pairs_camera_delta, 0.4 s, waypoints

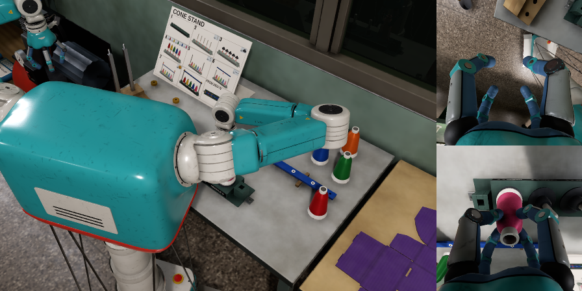R 25 46 1323, 1 70 71, -7 -71 70, 32, tips 0 -21 122, 22 0 122, 0 24 122, -24 0 122. L -546 -268 1357, 1 69 73, 92 -30 26, 58, tips 0 35 123, 35 0 123, 0 -36 123, -36 0 123. Base. Camera 1116, -1 -69 -72

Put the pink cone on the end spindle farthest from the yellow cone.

R: position x=+0 y=+4 z=+5 rotation rx=+0.4 ry=-0.1 rz=+0.0 grip=-13 thumb thumb_x=+0 thumb_y=+1 thumb_z=+0 index index_x=-1 index_y=+0 index_z=+0 middle middle_x=+0 middle_y=-1 middle_z=+0 ring ring_x=+1 ring_y=+0 ring_z=+0 | L: position x=+0 y=+0 z=+0 grip=+1 thumb thumb_x=+0 thumb_y=+1 thumb_z=+0 index index_x=+1 index_y=+0 index_z=+0 middle middle_x=+0 middle_y=+0 middle_z=+0 ring ring_x=+0 ring_y=+0 ring_z=+0 | base forward=+0 left=+0 turn_left=+0.0
